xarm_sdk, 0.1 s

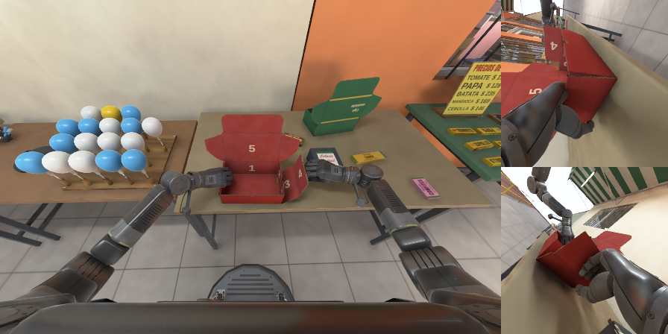R 472 -223 72, 30 65 -70, 0 73 68, 18, tips 15 30 125, 21 64 125, 4 63 125, -12 64 122, -27 66 109. L 486 123 34, 64 -6 -77, 1 100 -7, 30, tips 15 -24 125, 21 -69 125, 4 -69 125, -13 -70 121, -27 -72 109. Base. Head 0 50. Camera 76 -1 633, 63 0 -78, 0 -100 0
right.set_servo_cartesian([471.7, -223.4, 72.5, 135.5, 12.7, 167.6])
right.set_gripper_position(161)
right.move_thumb(15.0, 30.3, 124.7)
right.move_index(20.7, 63.6, 125.3)
right.move_middle(4.1, 63.3, 125.3)
right.move_ring(-12.4, 64.4, 121.5)
right.move_little(-27.2, 66.3, 109.5)
left.set_servo_cartesian([485.6, 123.2, 33.8, -175.0, 39.5, -177.1])
left.set_gripper_position(265)
left.move_thumb(14.5, -24.2, 124.6)
left.move_index(20.8, -69.0, 124.9)
left.move_middle(3.8, -69.3, 125.2)
left.move_ring(-12.8, -70.1, 121.2)
left.move_little(-27.3, -72.2, 109.4)
base.move(0.0, 0.0, 0.0)
head.move(-0.1, 50.0)

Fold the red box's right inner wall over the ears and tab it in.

right.set_servo_cartesian([472.1, -198.6, 81.8, 134.8, 12.1, 167.8])
right.set_gripper_position(219)
right.move_thumb(15.0, 28.0, 124.7)
right.move_index(20.7, 65.6, 125.3)
right.move_middle(4.1, 67.3, 125.3)
right.move_ring(-12.4, 66.4, 121.5)
right.move_little(-27.2, 68.5, 109.5)
left.set_servo_cartesian([486.6, 126.6, 25.7, -175.9, 40.0, -177.6])
left.set_gripper_position(264)
left.move_thumb(14.7, -24.3, 124.7)
left.move_index(20.8, -68.2, 125.0)
left.move_middle(3.9, -69.0, 124.7)
left.move_ring(-12.8, -69.7, 121.2)
left.move_little(-27.4, -72.7, 109.4)
base.move(0.2, 0.0, 0.0)
head.move(0.0, 49.9)
